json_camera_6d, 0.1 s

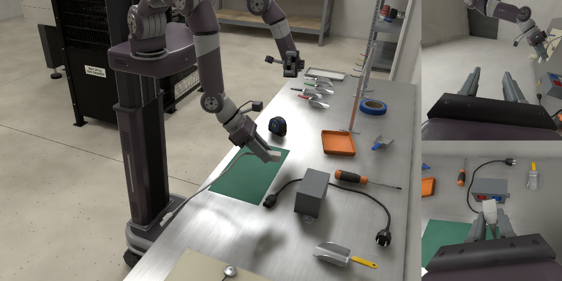R 163 40 1101, 70 69 18, -21 44 -88, 29. L 267 -262 1286, -26 15 -95, -4 99 16, 50. Base. Camera 1600, 0 -86 -51
{"right": {"position": [0.163, 0.040, 1.101], "rotation": [0.685, -0.573, -0.450, -0.211, 0.436, -0.875], "gripper": 0.029}, "left": {"position": [0.267, -0.262, 1.286], "rotation": [-0.965, -0.084, 0.249, -0.043, 0.985, 0.165], "gripper": 0.050}, "base": [0.000, 0.000, 0.000]}

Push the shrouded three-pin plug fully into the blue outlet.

{"right": {"position": [0.171, 0.088, 1.119], "rotation": [0.638, -0.533, -0.556, -0.346, 0.446, -0.825], "gripper": 0.000}, "left": {"position": [0.267, -0.262, 1.285], "rotation": [-0.964, -0.084, 0.250, -0.043, 0.986, 0.163], "gripper": 0.050}, "base": [0.000, 0.000, 0.000]}
